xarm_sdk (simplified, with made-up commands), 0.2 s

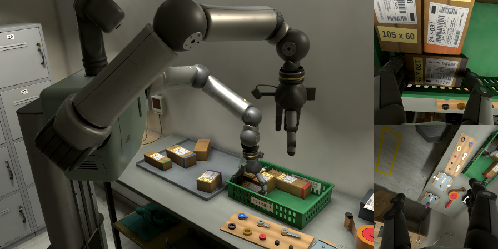R 560 0 477, 0 0 -100, 0 100 0, 126, tips 0 -75 145, 23 74 147, 0 74 147, -23 74 147. L 454 409 60, 1 1 -100, 82 -57 0, 112, tips 0 66 145, 23 -64 147, 0 -64 147, -23 -63 147. Base. Camera 479 -877 869, -19 91 -37, 98 18 -7
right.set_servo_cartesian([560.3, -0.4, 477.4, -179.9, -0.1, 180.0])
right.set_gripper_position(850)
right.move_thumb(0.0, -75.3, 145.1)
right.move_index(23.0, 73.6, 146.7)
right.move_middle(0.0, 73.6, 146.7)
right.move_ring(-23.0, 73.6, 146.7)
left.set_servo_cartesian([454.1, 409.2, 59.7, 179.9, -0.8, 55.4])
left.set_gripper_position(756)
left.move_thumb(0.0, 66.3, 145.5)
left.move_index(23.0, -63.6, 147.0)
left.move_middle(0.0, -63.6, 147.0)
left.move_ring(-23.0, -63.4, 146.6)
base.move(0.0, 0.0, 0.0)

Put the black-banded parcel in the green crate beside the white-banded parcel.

right.set_servo_cartesian([560.2, -0.6, 477.4, -179.9, -0.1, 180.0])
left.set_servo_cartesian([454.2, 409.3, 60.2, 179.9, -0.9, 55.5])
left.set_gripper_position(658)
left.move_thumb(0.0, 58.4, 147.5)
left.move_index(23.0, -59.6, 148.0)
left.move_middle(0.0, -59.6, 148.0)
left.move_ring(-23.0, -57.4, 148.0)
